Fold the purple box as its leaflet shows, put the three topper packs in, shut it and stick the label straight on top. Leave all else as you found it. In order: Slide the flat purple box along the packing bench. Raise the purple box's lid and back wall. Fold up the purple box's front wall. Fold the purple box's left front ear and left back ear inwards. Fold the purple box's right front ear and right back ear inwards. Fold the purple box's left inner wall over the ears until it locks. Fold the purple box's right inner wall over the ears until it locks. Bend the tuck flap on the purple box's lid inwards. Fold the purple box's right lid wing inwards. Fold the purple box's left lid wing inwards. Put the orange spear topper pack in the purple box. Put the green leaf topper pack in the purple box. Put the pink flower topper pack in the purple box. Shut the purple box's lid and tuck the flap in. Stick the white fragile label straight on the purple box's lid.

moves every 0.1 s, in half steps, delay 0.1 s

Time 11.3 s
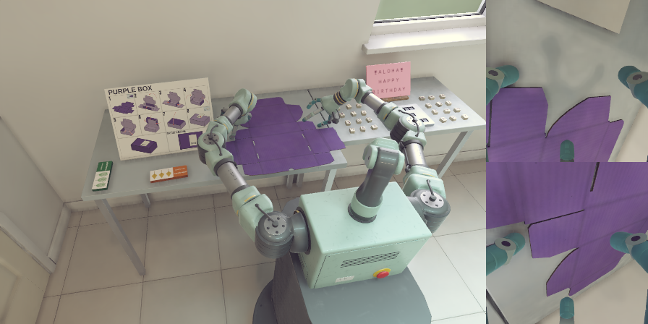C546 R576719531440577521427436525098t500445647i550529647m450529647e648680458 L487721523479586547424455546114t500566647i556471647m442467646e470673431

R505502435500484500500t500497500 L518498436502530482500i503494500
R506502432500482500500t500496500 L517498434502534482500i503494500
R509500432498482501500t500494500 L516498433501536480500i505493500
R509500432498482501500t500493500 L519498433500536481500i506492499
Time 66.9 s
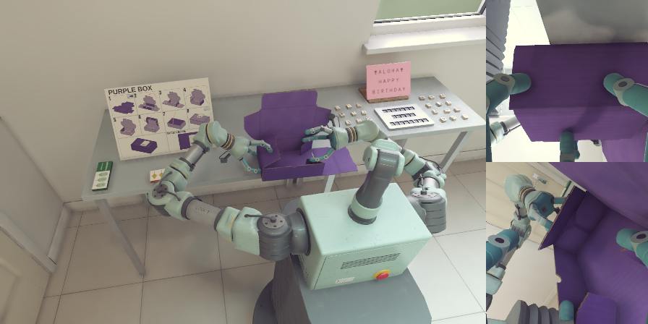C546 R562704471402517489516599503111t500437647i556532647m445532647e672718437 L514713460571569511456532584086t500551646i544475647m455475646e437687396

Rm501506499 L512506497506496553500
Ri501511498 L512506497508494552500
L512508497508494549500m501500501
L508506497508494538500
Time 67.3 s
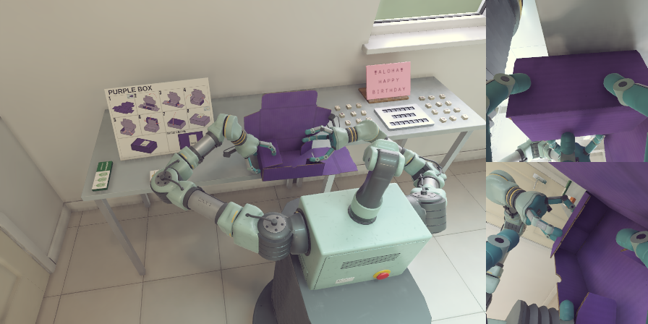C546 R562704471402517489516599503110t500437647i556532647m445531647e672718437 L515714460547587516446514583086t500551646i544475647m454475646e440679402

Lm502500501
hold
Ri501511499 Lm502500500
L502500499
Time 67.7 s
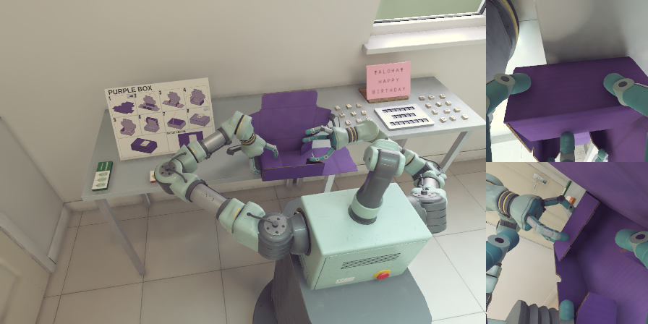C546 R562704471402516489516599503110t500437647i555531647m446531647e672718437 L515715460536591519443505582086t500551646i544475647m455475647e442676405

Lt500497500i498501500
R499512498i501511498 L501504497508498512500t500489500i490505500m509504499
L500510496517496527500t500488500i490506500m510505499
L497514492528492539500t500488500i490506500m510505500
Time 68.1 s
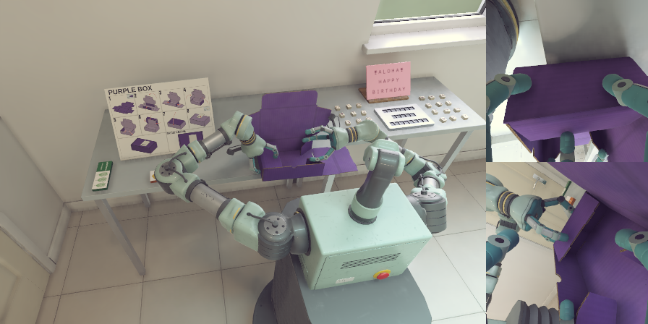C546 R562704471402517489516599503109t500437647i555531647m446531647e672718437 L515716460531592523443499582073t500543646i537478647m459477647e442675405

L499516491532490546500t500488500i490506500m498498500
L496516491534486545500t500489500i490506500
L497514492533484543500t500489500i489506500m497498500
Rm498507500 L498512494531482540500t500489500i489506500
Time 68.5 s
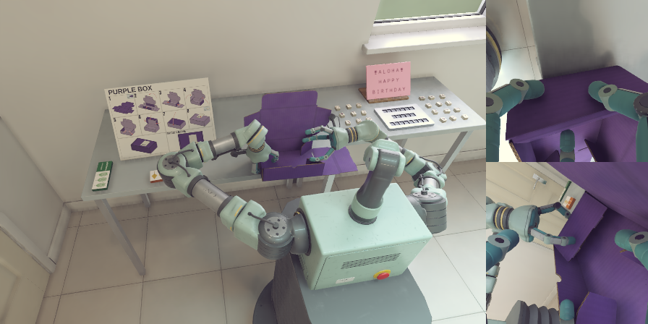C546 R562704471402516489516599503109t500437647i554531647m446531647e672718437 L514719459505591542441469575058t500529646i526485647m456475646e446670409

L501510494527484535500t500489500i489506500
L502506496521488525500t500489500i489506500m501500500
Rm499507499 Lt500498498i495503497m508504499
Lt500500498m509504499
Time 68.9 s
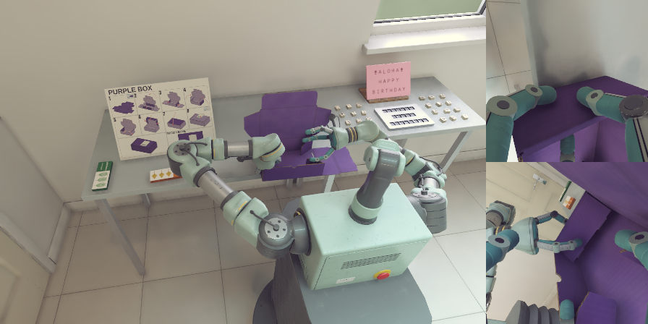C546 R562704471402516489516599503110t500437647i554531647m445532648e672718437 L514720459488584553442451565043t500518647i516491647m455475647e452665416

Rm499507498 Lt500496498i494503497m514507499
hold
Li495503499
Rm499507498 Li496502498
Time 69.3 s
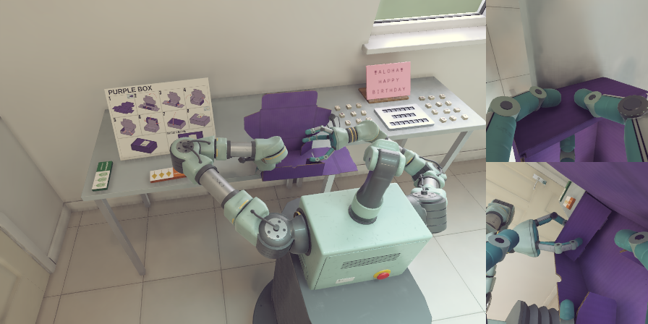C546 R562704471402516489516599503109t500437647i554531647m446531647e672718437 L514720459487584553442450564034t500516645i513493645m462479646e453665416

Lt500496499i495502498m509504499
Lt500495498i494503497m510505498
Rm498507499 Lt500494498i493503497m511506498
Ri502511497 Lt500493497i492503496m512506497
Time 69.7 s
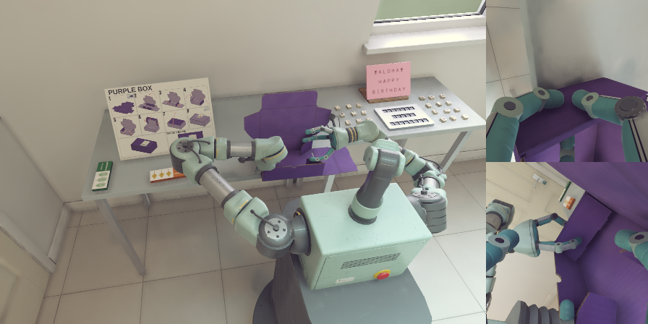C546 R562704471402516489516599503109t500437647i554531647m446531646e672718437 L514720459487584553442450564028t500514645i511495644m465480646e453665416

Lt500493497i491503496m512506497
Rm498507499 Lt500492497i490504496m512506497
Ri502512498m498507499 Lt500492497i490504495m511506497
Lt500491497i489504495m512506497
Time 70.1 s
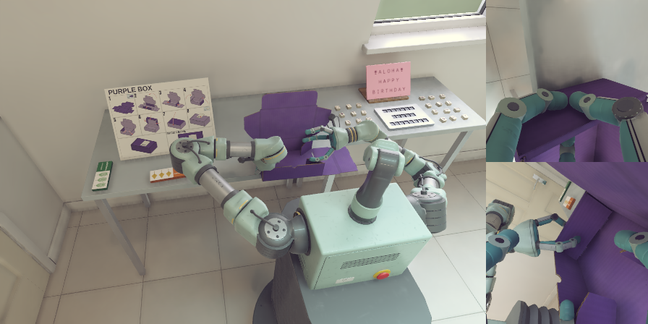C546 R562704471402516489516599503109t500437647i554531646m446531646e672718437 L513720459487584553442450564019t500511644i508498643m471484645e453665416

Lt500490496i488504494m512507496
Ri502512498m498507499 Lt500490495i487505493m513507495
Lt500488494i486506492m513507495
L502496499t500488494i485507491m513507495
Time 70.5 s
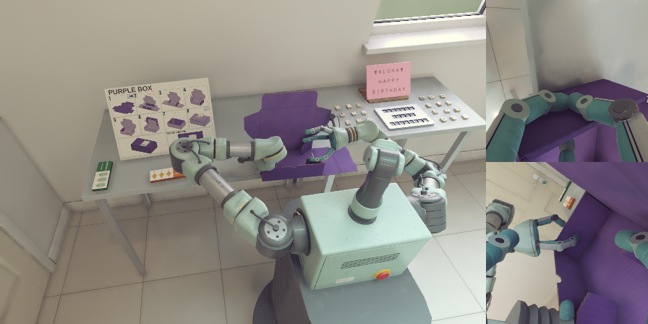C546 R562704471402517489516599503110t500437647i554531646m445532646e672718437 L513720459487584553442450564012t500508644i506498643m476486644e452665416

Ri502512499 L502494499t500487493i484507490m514508494e502492499
Lt500486493i483508489m515508494
L502496499501500497500t500486492i483509488m516509493
Ri502511498 L502496499501500490500t500486491i482510487m517510492
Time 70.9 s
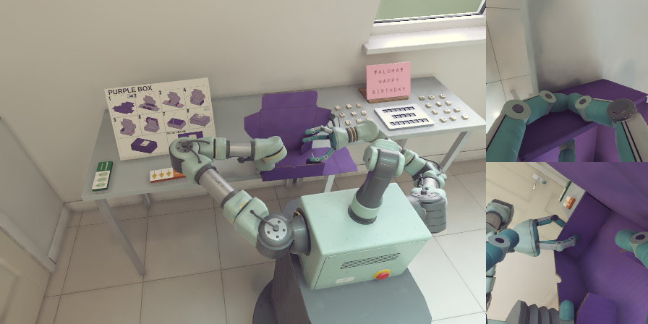C546 R562704471402517489516599503110t500437647i555532647m445532646e672718437 L513720459487584553442450565011t500507644i505498643m476486644e452664416

Rm498507500 L500494500502500482500t500485491i481510486m518510492
L499494498502500477500t500483490i479511485m520511491
L499494498504500476500t500482489i478512484m520512490
L499494498503500479500t500482489i477512483m521513489
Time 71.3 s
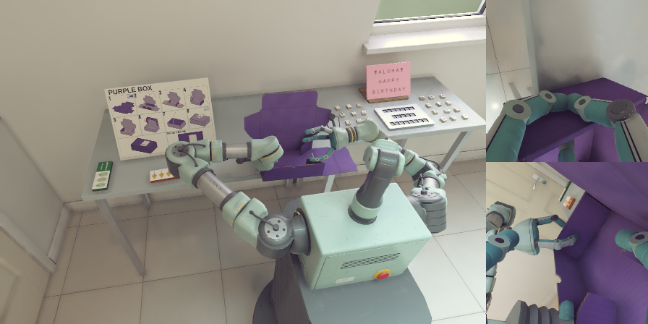C546 R562704471402517489516599503111t500437647i555532647m444532647e672718437 L513720459495584554437455564010t500507644i505498643m477486644e447669411

Rm500506499 L499494498504500483500t500481488i476513481m522514488
Rm500505499 Lt500480487i475513480m522514487
Rm501505499 L500496500t500479487i474514479m523515487
Ri501511498 Lt500478486i473514478m524516486
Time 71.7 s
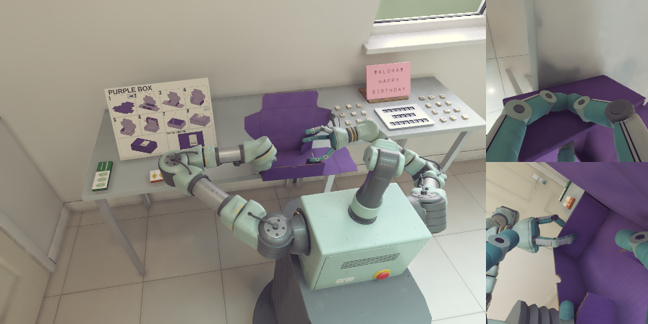C546 R562704471402517489516599503111t500437647i555532647m445532647e672718437 L513719459502584555434460563009t500506644i506498644m478486644e445671408

Rm500505499 Lt500478485i472515477m525516485
Lt500478485
hold
hold
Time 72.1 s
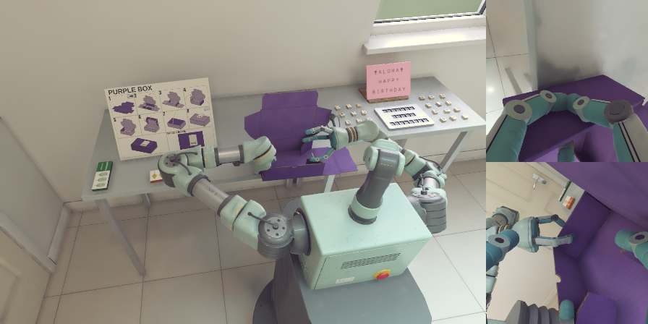C546 R562704471402517489516599503110t500437647i554532647m445531647e672718437 L513719459502584555434460563009t500506645i506498644m478486644e444671408

Rm500506499
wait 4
Rm499506499
hold
hold
L502498499499502506500
L503498498499502513500
L504498500498500518500
L504498500499500520500t500477485i472515476
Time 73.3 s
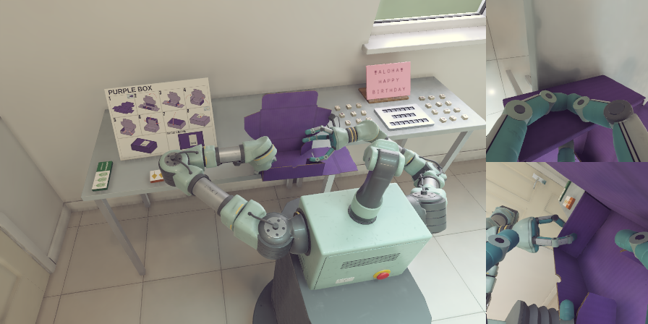C546 R562704471402517489516599503110t500437647i554532647m446531647e672718437 L513720459499584554436458564009t500506645i505498644m478486644e447669410

L504498500497500521500
L504498500499500520500
L502498499498500508500t500477484m526515485
Ri502510498 L500498500501500494500
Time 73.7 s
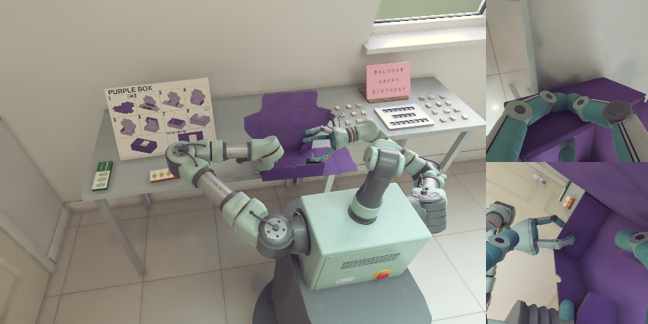C546 R562704471402517489516599503110t500437647i554532647m446531647e672718437 L513719459489584554441451564009t500506645i505498644m477488644e451665415

L499500498502500484500
L499498498501500480500
L499498498503500479500t500479486i474514479m523513487
L499496498503500479500t500483489i478512484m518511491
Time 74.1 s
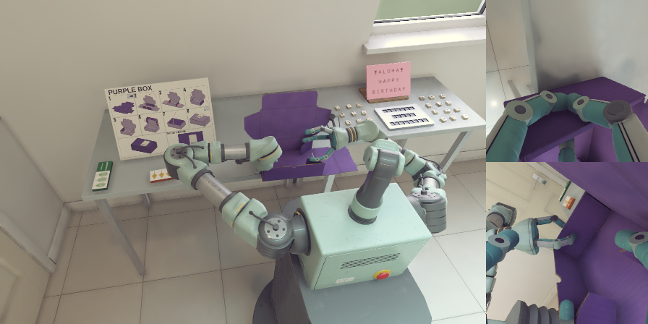C546 R562704471402517489516599503109t500437647i554531647m446531647e672718437 L513720459496584554437456564009t500506645i505498644m478487644e447670410

hold
Ri502511498 Lt500480487i475513480m521513488
Lt500478485i473515477m524515486
Lt500477484i471515475m525516484
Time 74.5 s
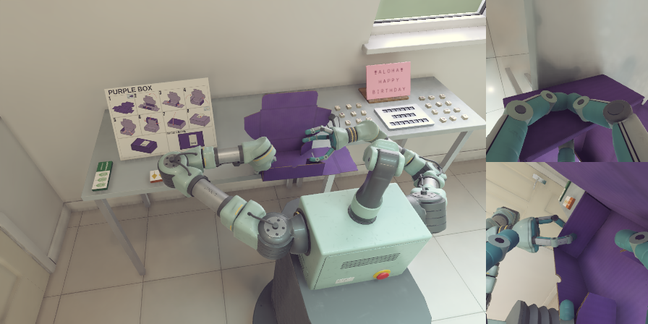C546 R562704471402517489516599503109t500437647i554531647m446531647e672718437 L513719459502583555434460564009t500506645i506498645m478487644e444672408

Lt500476484m526516484
hold
L502502499499500503500
L503508501498500508500i471516475
L504512500499500513500
Rm498506498 L504518500498500516500
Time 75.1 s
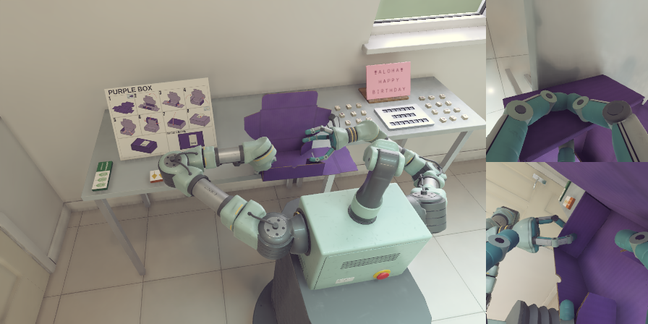C546 R562704471402517489516599503110t500437647i554532647m446531647e672718437 L513720459500583555435458563009t500506645i505498645m478487644e446671409

L504522500496500517500
L504526500496500517500m526514485
L503528501494500513500
Rm497507499 L501528502495500510500t500475483
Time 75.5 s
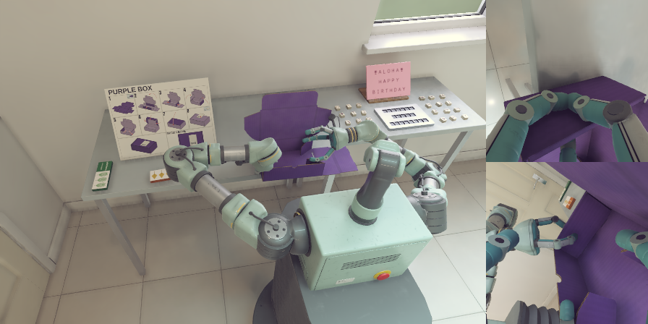C546 R562704470402516489516599503110t500437647i555532646m446531646e672718437 L514720458493583556439452563009t500508646i505500644m477490643e449668413

L501530502494500509500
Ri501509499 L501530502494500509500
Rm497507500 L501532502494500509500
L499530503494500509500
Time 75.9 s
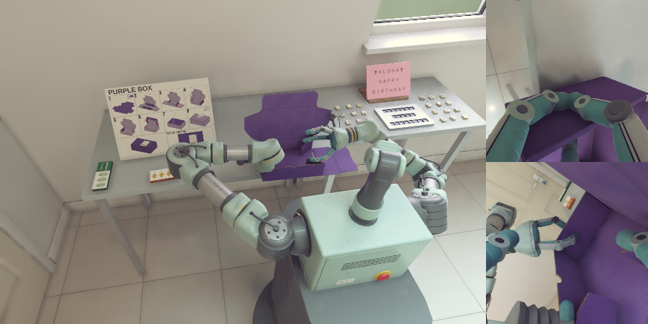C546 R562704470402516489516599503110t500437647i555532646m446531646e672718437 L514720458491583556440451563010t500508646i505501644m477491643e451668414

L499530503494498502500
Rm499506499 L498528501494498494500
L497526502496500486500
Ri501508499 L496526500497500485500
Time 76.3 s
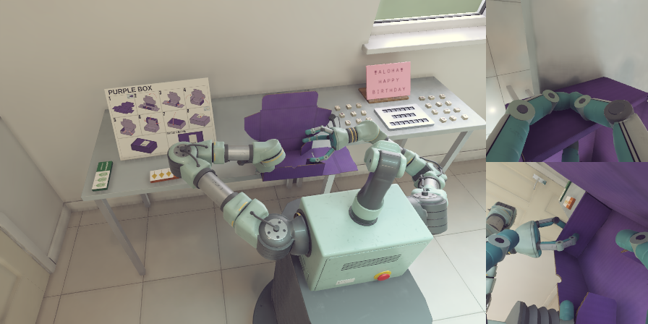C546 R562704470402516489516599503111t500437647i555532647m445532647e672718437 L514721458493583556439452563009t500508646i505501644m476492643e449669413

L496524500496500483500
L496522500496500483500
Ri501508498m499506499
Lm527511487
